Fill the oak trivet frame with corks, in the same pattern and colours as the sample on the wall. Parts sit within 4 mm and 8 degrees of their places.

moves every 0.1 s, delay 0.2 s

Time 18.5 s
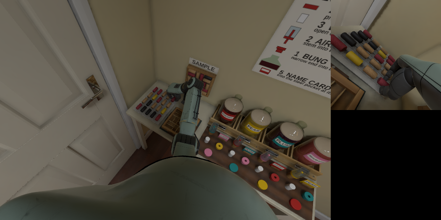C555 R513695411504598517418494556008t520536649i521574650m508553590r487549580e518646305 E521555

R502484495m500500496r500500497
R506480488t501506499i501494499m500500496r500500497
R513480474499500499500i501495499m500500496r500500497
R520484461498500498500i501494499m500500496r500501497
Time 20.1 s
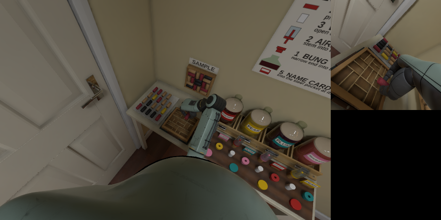C555 R533687371510599514418500557008t520537648i521574650m508555576r486552567e520660278 E521555

Rt501504499m500499504
hold
Rr500499502
hold
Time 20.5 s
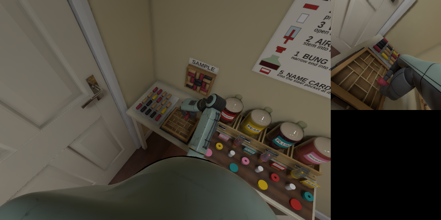C555 R533687371510599514418500557008t520537648i521575650m508553580r487550571e520660278 E521555

R500501500
R501506500500499500500
R501511500
R500512501
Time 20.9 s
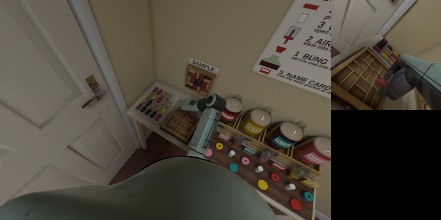C555 R533687371510599514418500557007t520537648i521575650m508552581r487550573e520660278 E521555

R500509500501500500500
R500505500
hold
hold
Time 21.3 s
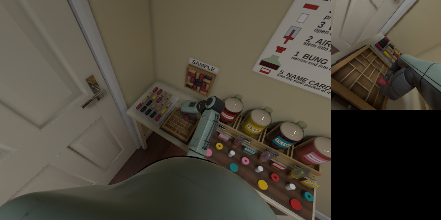C555 R533692371509599514417500556007t520537648i521575650m508552581r487550573e519660277 E521555

R500501500t500503499i500497499m500500501
Rt500501500i500499500m500500501
Rt500499500i500501500m500500499
Rm500500499
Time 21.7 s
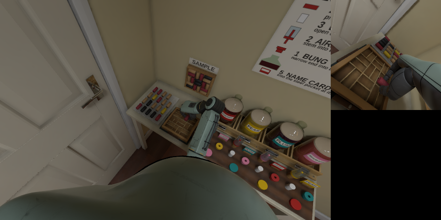C555 R533692371509599514417500556007t520537648i521575650m508552581r487550573e519660277 E521555

Rt500498500i500501500
R500501500t500498500i500501500
Rt500497500i500502500
Rt500496501
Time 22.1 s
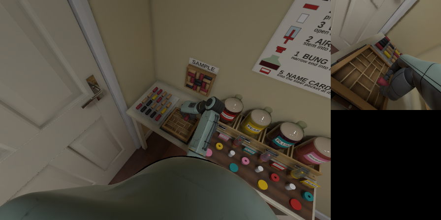C555 R533692371509599514417500556009t520537648i521576650m508552581r487550573e519660277 E521555

hold
Rt500496501
Rt500499501i500499500m500500509r500499507
R500498500t500502500i500496499m500500508r500499506
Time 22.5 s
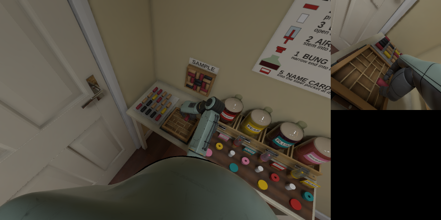C555 R533692371509599514417500556011t520536648i521578650m508552581r487550573e519660277 E521555

R500493501t500506499i501492498m500500503r500500502
R497487504t499500500i500499500m500501502r500500502
R492484508
R481485517500500501500i499504501
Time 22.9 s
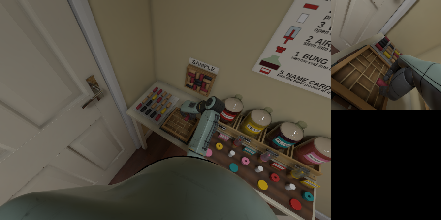C555 R533691371509599514417500556008t520537648i521575649m508552588r487549578e519660277 E521555

R472488526501500502500
R467493531501500502500
R465498533501500502500
R466503532502500502500
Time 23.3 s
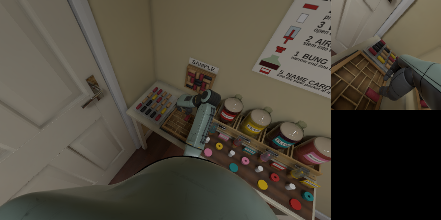C555 R525685378508599515417498556010t519535649i521577650m508553589r487548580e519658283 E521555

R469506529
R474509524502500502500
R480510518
R489508510
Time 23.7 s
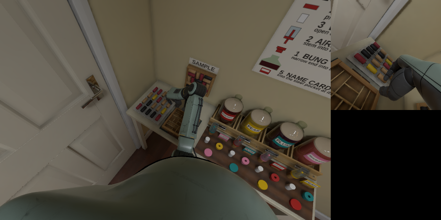C555 R511686392506599516417496556011t519535649i521577650m508553589r487548580e515655291 E521555

R495504505
hold
hold
hold
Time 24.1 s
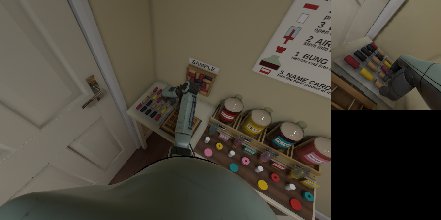C555 R505689398505598517417495556011t519535649i521577650m508553589r487548580e513654294 E521555

hold
hold
R500507500500501500500
R501513500
R501513500
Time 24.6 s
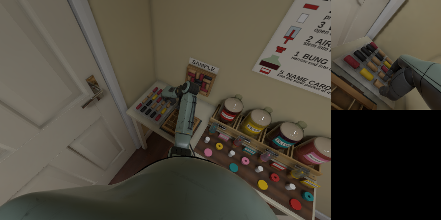C555 R505689398505598517417494556011t519535649i521577650m508553589r487548580e513654294 E521555

R500510500
hold
hold
R500500500
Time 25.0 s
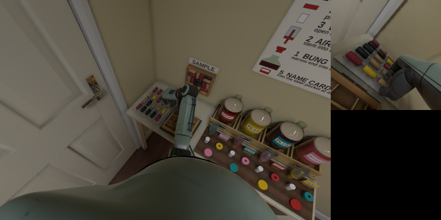C555 R505695398505598517418494556011t519535649i521577650m508553589r487548580e513654293 E521555

hold
Rt500502500i500499500
Rt500506500i500496500
R500501500i500495500
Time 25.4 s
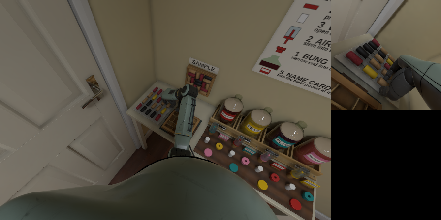C555 R505695398505598517418494556011t519535649i521577650m508553589r487548580e513654292 E521555

Rt500501500i500499500
Rt501504499i501496499m500500499r500500499
Rt501508497i501492497m500499496r500500496
hold
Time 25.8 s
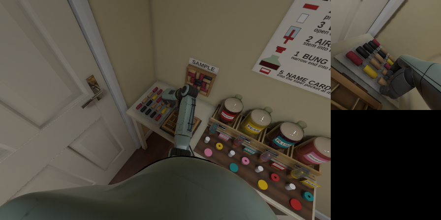C555 R505695398505598517418494556008t519537649i521576651m508553589r487548580e513654293 E521555

R500497500t501509498i501491498m500500496r500500496
R500492499i501492498m500500496r500500497
R502485497m500500496r500500497
R506481494499500498500m500500496r500500497
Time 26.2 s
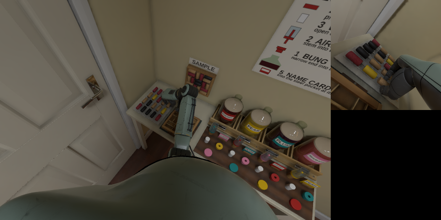C555 R505694398505598517418494556006t519538649i521575650m508552585r487549576e513654292 E521555

R514480486497500495500m500500496r500501497
R523482478495500492500
R528490472493500491500m500500496r500501497
R529497470492499490500
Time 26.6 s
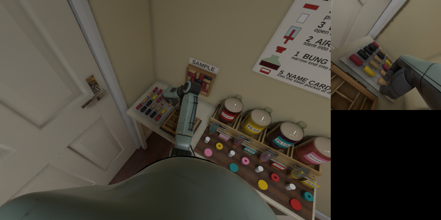C555 R510686393510598515418500557006t519538649i521574650m509553580r487549572e514654292 E521555

R527501472493499490500m500501497r500501497
R524503476494500491500
R519507481494500494500
R513510487496500496500r499501499
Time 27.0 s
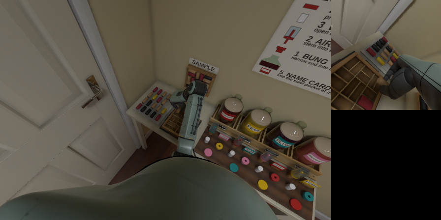C555 R522684380524597506418517555007t519538649i521574650m509553576r487550569e515656289 E521555

R506511494498500497500
R502511498
R500508499
R500505500
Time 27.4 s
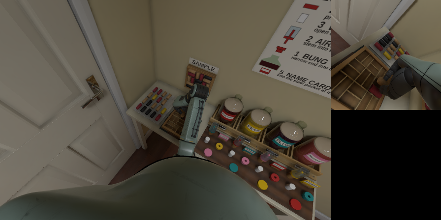C555 R527688375529596501419524554007t519538649i521574650m509554576r486551567e515657286 E521555

hold
R500500500
hold
hold
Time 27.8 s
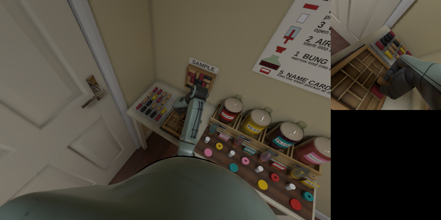C555 R527690375529596501420524554007t519538649i521574650m509554576r486551567e515658285 E521555

hold
R500501500t501505499i501495499
R501501500t500501500i500499500
Rt500499500i500501500
hold
Rt500499500i500501500
R500501500t500498500
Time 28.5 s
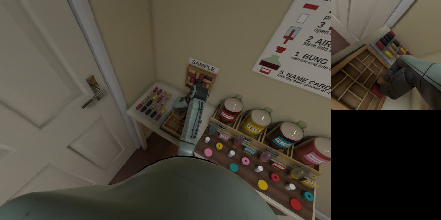C555 R528690375529596501420524554008t519538649i521576651m509554576r486551567e515658285 E521555

Rt500495500i499503500
Rt500494500i499503499
Rt500494500
Ri500500499
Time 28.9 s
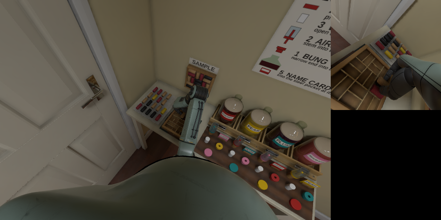C555 R527690375529596501420524554010t519537649i521578651m509554576r486551567e515658285 E521555

Rt501502500i500499500m499499513r501497512
R500497500i500500501m499499514
R500494500t501507499i501497500m499500510r500498509
R496490502t500502500i500499500m500501504r500500504
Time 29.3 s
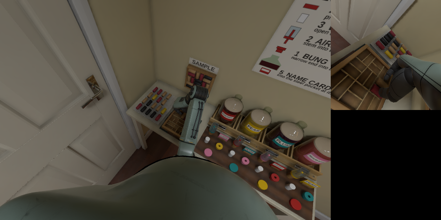C555 R527691375529596501420524554016t519532649i520579650m508553578r486550569e515658285 E521555

R491488505t500501500i500497500r500500501
R478488511500500501500t500503499i500495499m500500499r500500499
R466490517501500503500t500499500i500499500m500500501r500500501
R459494521502500503500t500499500r500500501
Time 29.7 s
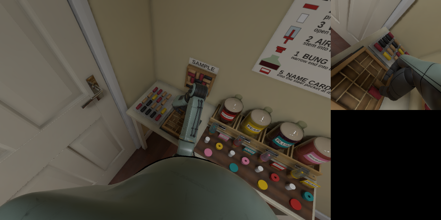C555 R526687376529596501419524554011t520536649i521578650m508553589r487548580e515657287 E521555

R456498521502500503500r500500501
R456499522502500503500
R456499522502500503500
R456500521503500503500
